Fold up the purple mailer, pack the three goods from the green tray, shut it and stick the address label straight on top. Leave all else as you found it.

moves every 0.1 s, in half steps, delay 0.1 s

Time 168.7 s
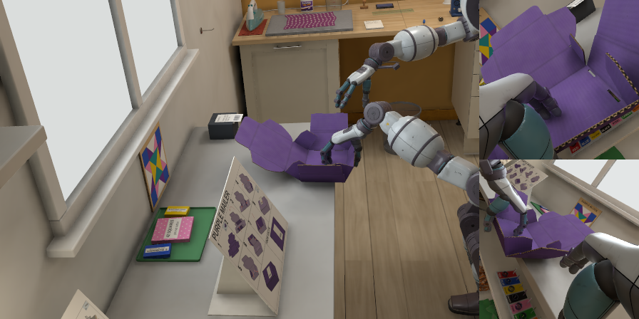C529 R589752802474595483420469449119t522486652i530630654m506630655e729702863 L565776724494600502598506479079t521488653i530392654m506384654e667759638

L498516500495500482500m500512500e460488496
L498516500497500482500i500505500m500512500e460488494
L498516498497500482500i500501500m500507501e464490496
L498516498497500482500t501496500i500503500m500499501e470492503
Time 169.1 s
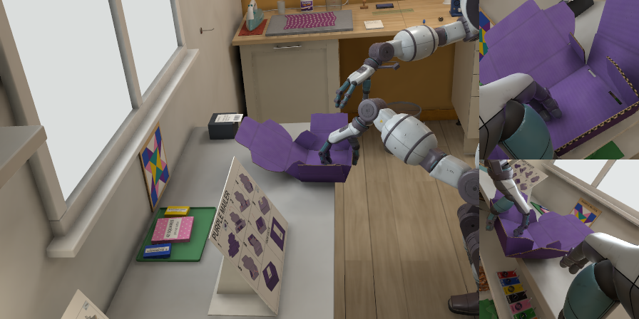C529 R589752802474595483420469449119t522486652i530630654m506630655e729702863 L564775725501600500598499479075t521489653i530396654m506390654e660757637

L496516500495500484500t501491500i500505501m500498501
L496518500495500486500t501489500i500507501m500499501
L494520500497500488500i500506500
L494520498497500488500t501491499i500509499m500503500
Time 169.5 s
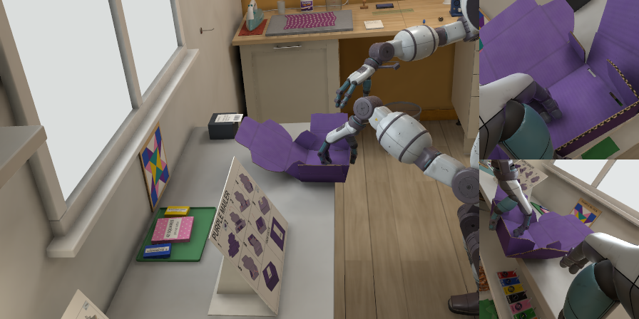C529 R589752802474595483420469449119t522486652i530630654m506630655e729702863 L563774725506600499598494479068t521484653i529398654m506393654e655756638

L496520500495500488500t500492499i500509499m500503500
L496520500t500493499i500508500
L496520500496500490500t500495500i500506501
Lt500497500i500503501m500499501
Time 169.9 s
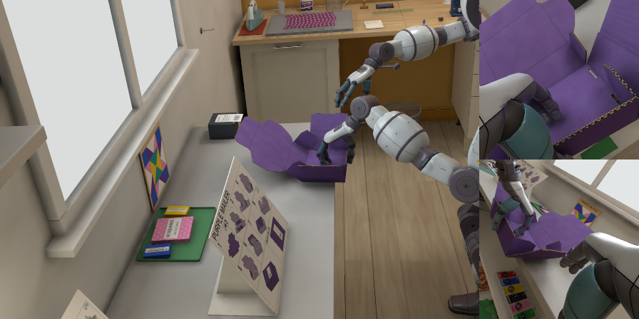C529 R589752802474595483420469449119t522486652i530630654m506630655e729702863 L561774725508600499597492479060t521480653i529402654m506397653e654756639

Lt500498500m500498501
Lt500498500i500501500m500497501
Lt500499500i501500500
R492502502498502498500
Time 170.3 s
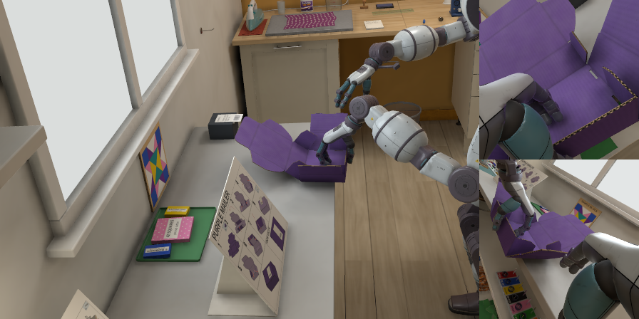C529 R589752802474595483420469449119t522486652i530630654m506630655e729702863 L561774725509600499597491479060t521482653i529404654m506398654e653756639

R466504504482510491500 Lt500499500
R438508505465520482500 Li500499501
R422510506457526478500e442566467 Lt500499500
R420510506457528476500e442566463
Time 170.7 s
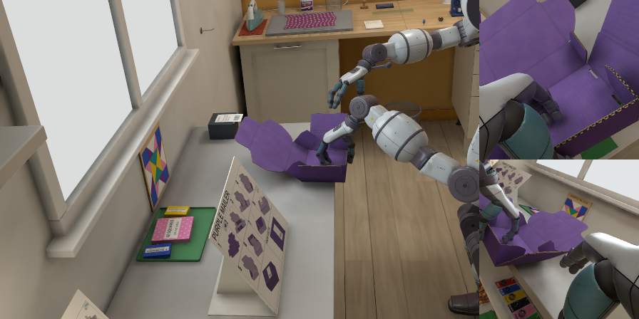C529 R581753802480593470413469462119t522486652i530630654m506630655e724707861 L561774725509600498597491479062t521482654i530403654m506398654e653756640

R424510506457528476500
R426510507457528478500 L502522498498502492500
R426514505457530478500 Lt500499500
R426514505457530478500
